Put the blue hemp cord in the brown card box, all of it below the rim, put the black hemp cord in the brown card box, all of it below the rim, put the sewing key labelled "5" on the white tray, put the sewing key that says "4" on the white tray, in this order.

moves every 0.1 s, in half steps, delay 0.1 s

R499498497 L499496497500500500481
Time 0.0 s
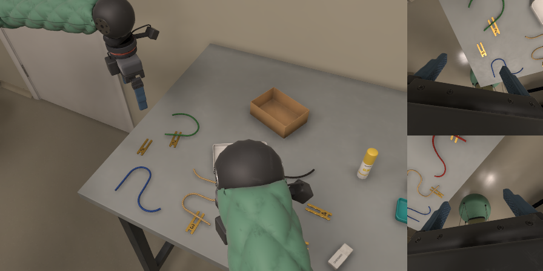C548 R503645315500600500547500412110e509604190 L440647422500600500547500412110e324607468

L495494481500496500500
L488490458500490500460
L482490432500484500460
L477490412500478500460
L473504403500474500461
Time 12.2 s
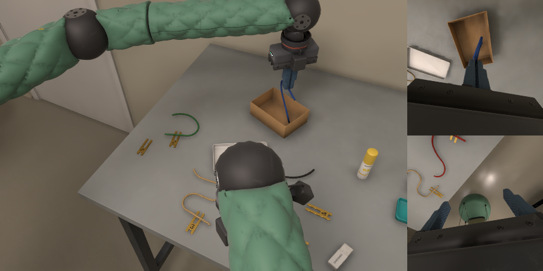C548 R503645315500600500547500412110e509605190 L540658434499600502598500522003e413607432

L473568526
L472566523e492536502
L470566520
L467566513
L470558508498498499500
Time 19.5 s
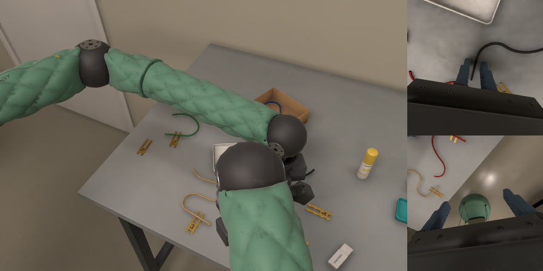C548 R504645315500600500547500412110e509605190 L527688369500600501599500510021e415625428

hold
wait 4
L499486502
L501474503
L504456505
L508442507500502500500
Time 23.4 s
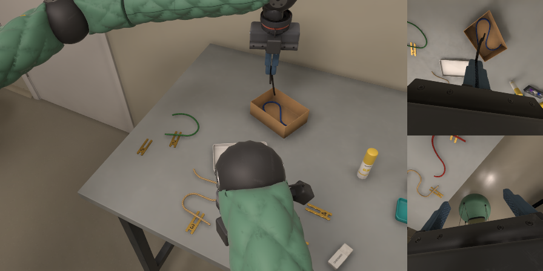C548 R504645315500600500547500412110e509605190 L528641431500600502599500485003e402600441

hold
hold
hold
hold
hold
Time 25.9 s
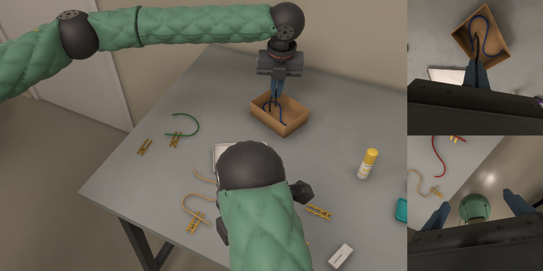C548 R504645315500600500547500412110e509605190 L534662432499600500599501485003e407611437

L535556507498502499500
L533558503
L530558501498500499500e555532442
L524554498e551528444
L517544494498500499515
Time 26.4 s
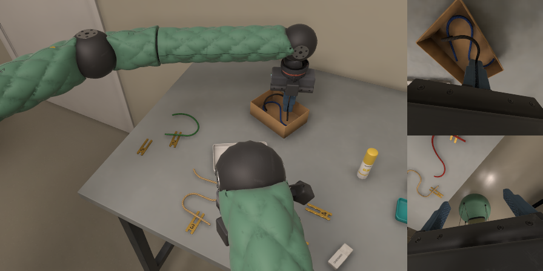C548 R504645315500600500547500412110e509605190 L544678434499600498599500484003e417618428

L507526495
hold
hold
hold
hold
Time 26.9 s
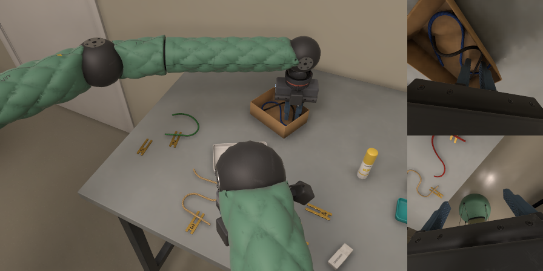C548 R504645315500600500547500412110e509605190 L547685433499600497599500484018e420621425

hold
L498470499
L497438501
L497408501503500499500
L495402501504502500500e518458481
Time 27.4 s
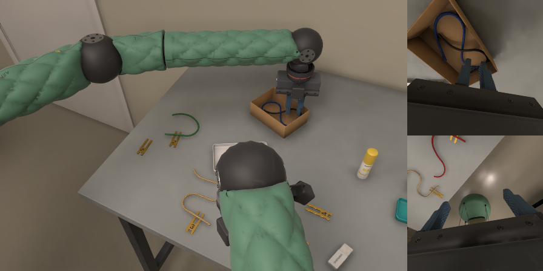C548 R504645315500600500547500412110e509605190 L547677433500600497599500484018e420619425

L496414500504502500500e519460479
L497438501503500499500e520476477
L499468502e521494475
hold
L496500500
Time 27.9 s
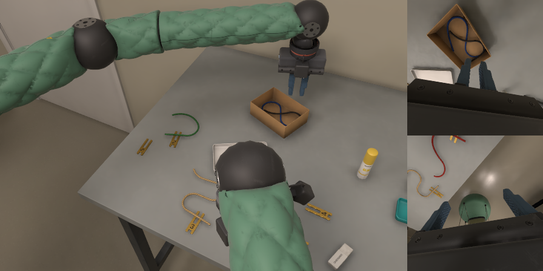C548 R504645315500600500547500412110e509605190 L547661433500600500599500483018e419609426

hold
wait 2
L496496500
L496496500
hold
hold
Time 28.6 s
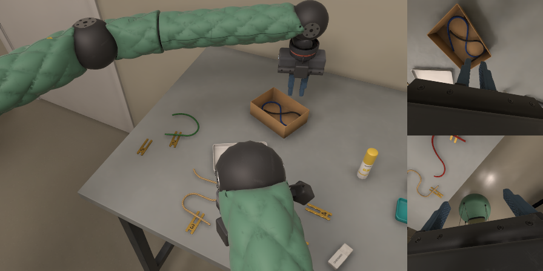C548 R504645315500600500547500412110e509605190 L547661433500600500599500483018e419609426

L471494494500502500500
L442490489500504500504
L410486487500504500500e438508559
L396486483500506500500e426504563
L386486482500506500500
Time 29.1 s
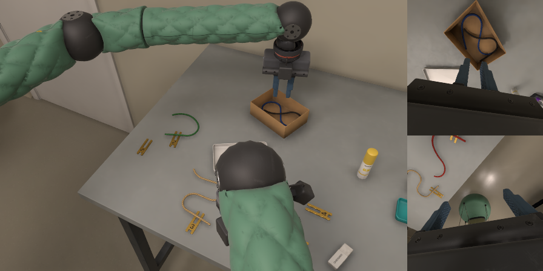C548 R504645315500600500547500412110e509605190 L534660430500600501598500481022e409609436

L387490480497506501505
L387490480497506501500
L387496480499508502500e423508545
L388498478499508502500
L388496478499506502505
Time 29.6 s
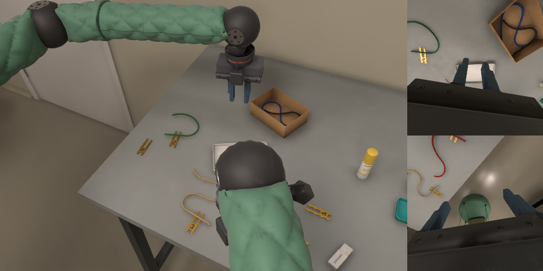C548 R504644315500600500547500412110e509606190 L505658425501600501597500474027e384610453

L387500480499506502500
L388496481499506502500e419506531
L388500478499506502500e425504525
L386502477499506502504e421508523
L389514476497508501500e418510521
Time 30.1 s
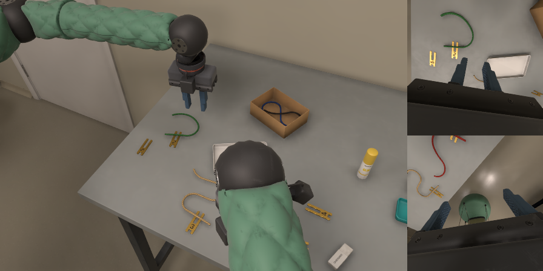C548 R504644315500600500547500412110e509606190 L476659419500600501595500469036e360611462

L394532479497508501500
L402546482499508502500
L406558482499506502500
L411566482499506502500
L421564484500506500500
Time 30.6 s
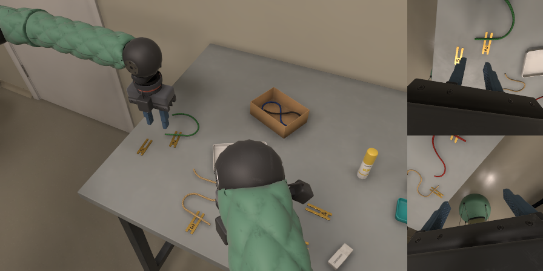C548 R503645315500600500547500412110e509605190 L451670415500600500593500463036e337615467

L438552487500506500500e460514502
L461532491
L481512493
hold
hold
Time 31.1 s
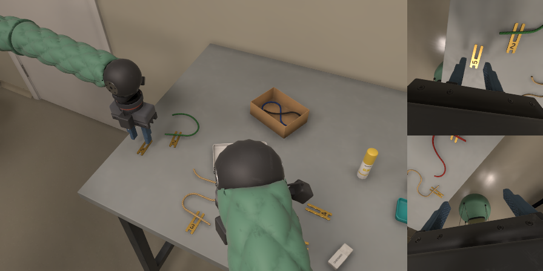C548 R503645315500600500547500412110e509606190 L439680413501600500592500460036e325618467

hold
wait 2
L501498498
L502498497
hold
L500496496
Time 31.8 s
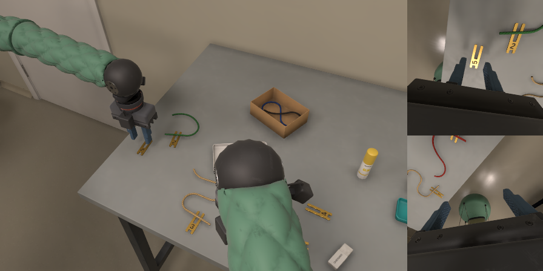C548 R503645315500600500547500412110e509605190 L439680413500600500592500460036e326618467

hold
hold
L501514498
L501532498
L499538497
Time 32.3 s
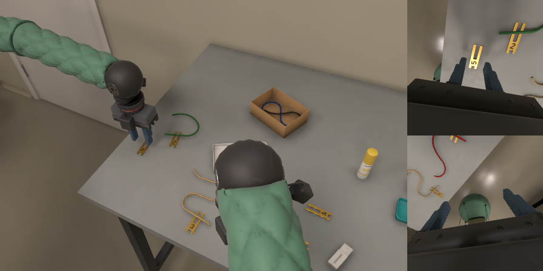C548 R503645315500600500547500412110e509605190 L440682412500600500592500460036e326619467

L499528497
L499514497
L499502497
hold
L499496497500500500464
hold
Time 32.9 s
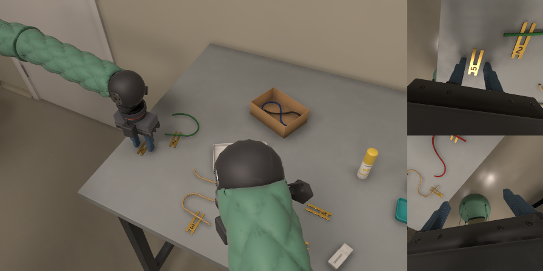C548 R503645315500600500547500412110e509605190 L440688412500600500592500460036e326621467

hold
hold
hold
L501498498
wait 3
L498492499502498501510
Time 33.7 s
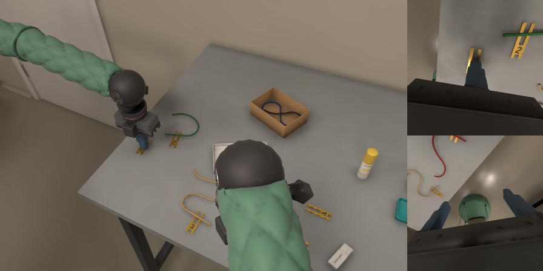C548 R503645315500600500547500412110e509606190 L440688412500600500592500460000e327621467

L496486500502496501536
L494484499500494500500
L494488499500492500500
L496492500
hold
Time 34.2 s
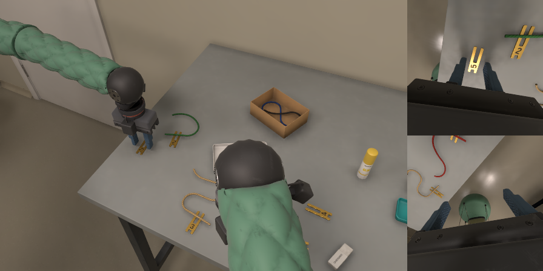C548 R503645315500600500547500412110e509605190 L439685413500600501593501465036e326621467

hold
hold
L500508500500504500500
L500516500501506498464
L500514500
L498502499500502500500
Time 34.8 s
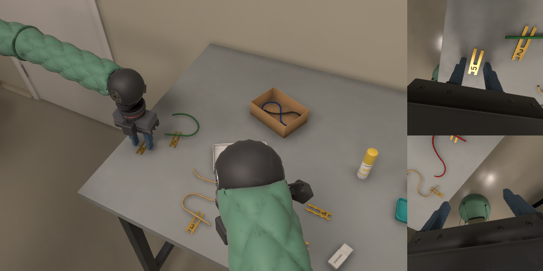C548 R503645315500600500547500412110e509606190 L439687413500600501593501463036e326621467

hold
L499496497
hold
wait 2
L510476494500504500500
L527456490500508500500e537484501
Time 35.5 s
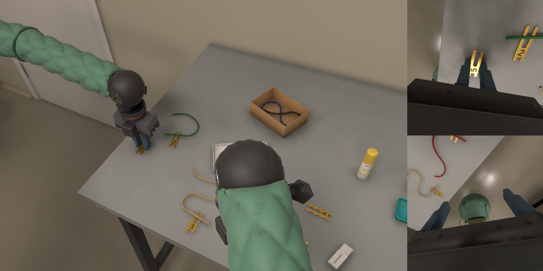C548 R503645315500600500547500412110e509606190 L439688413500600501592500462019e326622467

L557448482500518500500e569486497
L581458476500526500500e597498489
L593472471500532500500e609500485
L596484471501534498500
L598490472501534498500
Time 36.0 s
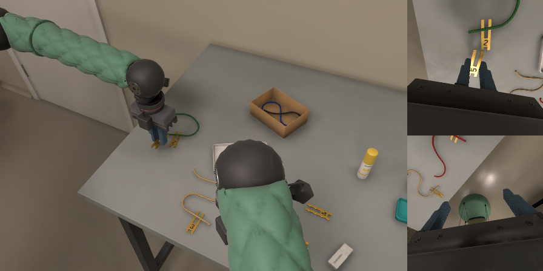C548 R504645315500600500547500412110e509605190 L455679409500600500584500446019e343619466

L601492471501534498500
L601498471501536498500
L602500469501536498500
L599504470500532500500e603504459
L595506472500530500500
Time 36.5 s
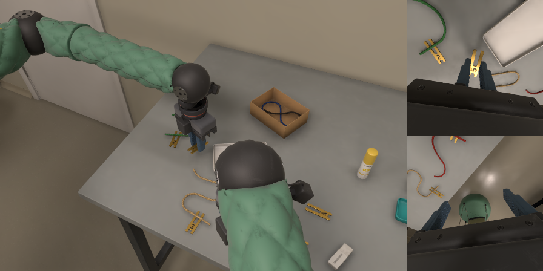C548 R504645315500600500547500412110e509605190 L482678402500600500562500422019e369620459

L576506477501524498500
L553506485501518498500
L526502492
hold
hold
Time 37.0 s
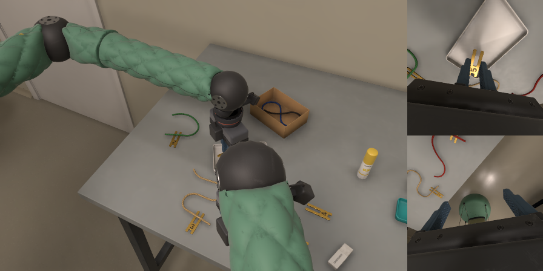C548 R504645315500600500547500412110e509605190 L500680397500600500546500411019e385620451

hold
hold
hold
L496498502
L495498504
hold
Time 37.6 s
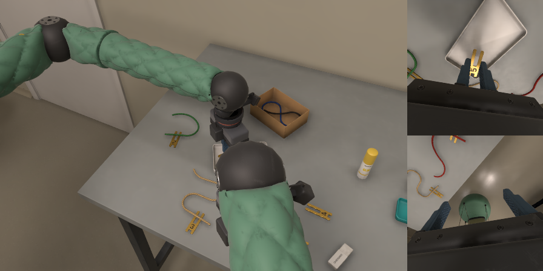C548 R504645315500600500547500412110e509605190 L500680397500600500546500411019e385620451

hold
hold
L499512502
L501526503
L499532502
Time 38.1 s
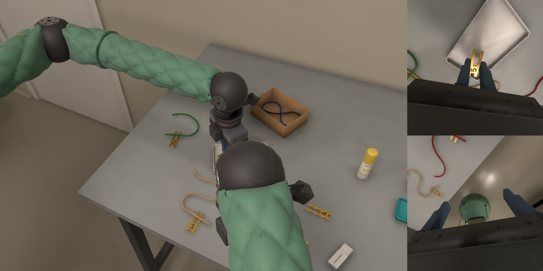C548 R504645315500600500547500412110e509605190 L500682398500600500547500411019e385621451

L499524502501502498513
L497512501
hold
L498498499
hold
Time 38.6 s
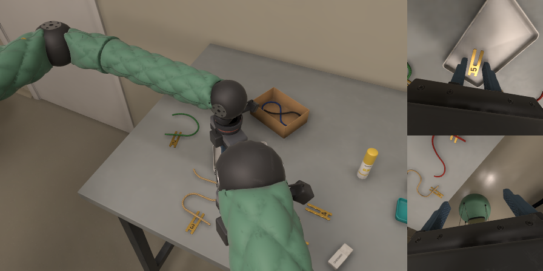C548 R504645315500600500547500412110e509605190 L500687398500600501546501411032e385624451

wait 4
L498496499
hold
L498496499
hold
hold
L504476493498502499500e519492491
L515456486498506499500
L532450473500518500500
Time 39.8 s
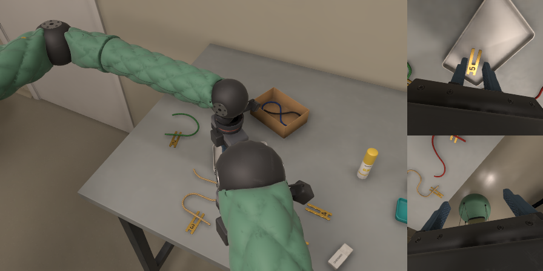C548 R504645315500600500547500412110e509605190 L501684397501600500545500411032e385623451

L548462458500530500500
L561472448500536500500
L564480447500538500503e581496445
L564486447500538500500e577496443
L560490449501536498500e569498445
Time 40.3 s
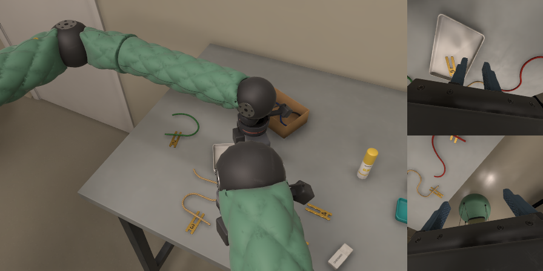C548 R504645315500600500547500412110e509605190 L515677386500600500518500402032e399619443

L557494450501536498500e568502443
L560496449500538500500e570508437
L563498449500538500500e570506432
L561500448501536498500
L561502448501536498500
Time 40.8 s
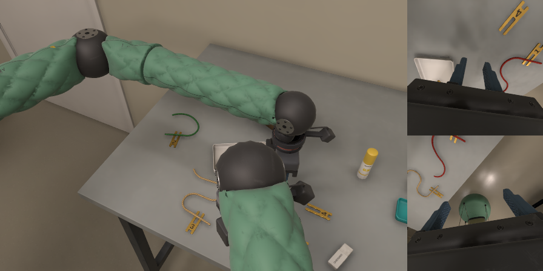C548 R504645315500600500547500412110e509605190 L532677372500600500484500401035e416617429

L560504449501536498500
L560508449498536499500
L556512452498534499500e558508421
L547512460501528498500e549506429
L531506474501518498500
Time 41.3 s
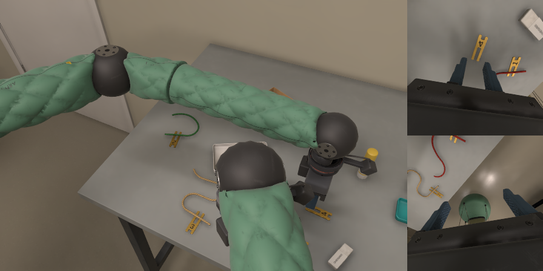C548 R504645315500600500547500412110e509605190 L549680359500600499453499412035e431618412

L513500489499508497500
hold
hold
L496496500500500500500
L498500499
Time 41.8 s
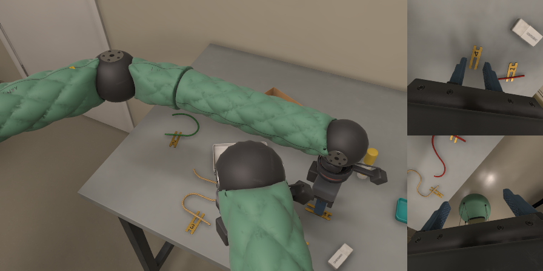C548 R504645315500600500547500412110e509605190 L552680357501600500448500414035e434618407

L497514501
L495530501
L494536503
L495530501
L497514501
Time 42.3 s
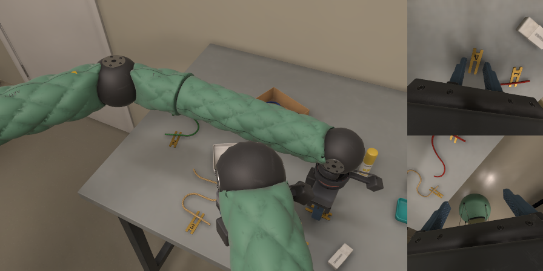C548 R504645315500600500547500412110e509605190 L551687357500600500448500414035e434622407

hold
hold
L497496501500500500465
hold
hold
hold
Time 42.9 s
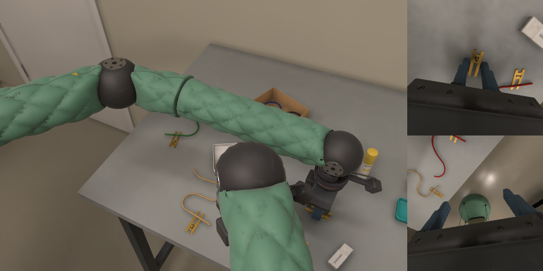C548 R504645315500600500547500412110e509605190 L551688357500600500449500414019e434623406

hold
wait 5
L487474511
L475452527
L457444554e472476544
L438458575
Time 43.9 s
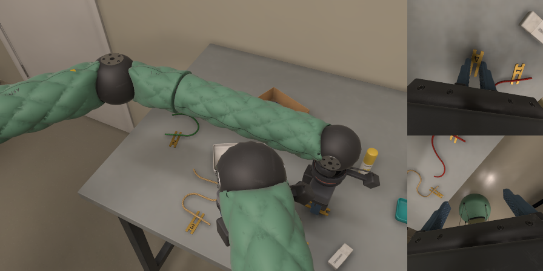C548 R504645315500600500547500412110e509605190 L550685358500600500448500414019e432621410

L429476586
L430488588
L429494590e440506562
L427498589e433502563
L428502587e437506556
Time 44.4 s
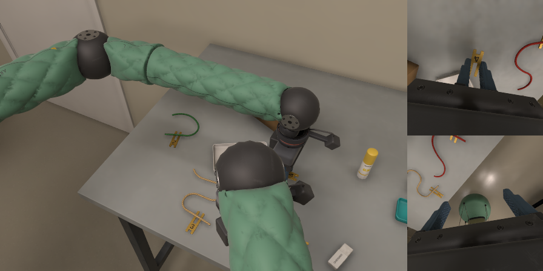C548 R504645315500600500547500412110e509605190 L532678381501600500449500414019e414618430

L430508584e441512549
L443508569
L461506547
L478502526
R498498499
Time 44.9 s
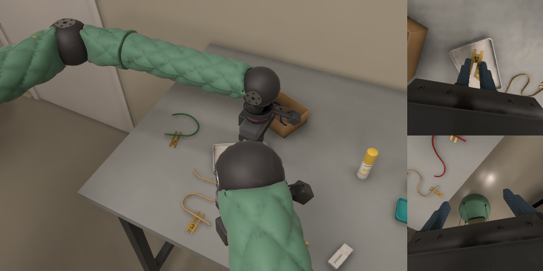C548 R504645315500600500547500412110e509605190 L517680400501600500449500414019e397618444

hold
hold
L498512499
L500526500
L500530500
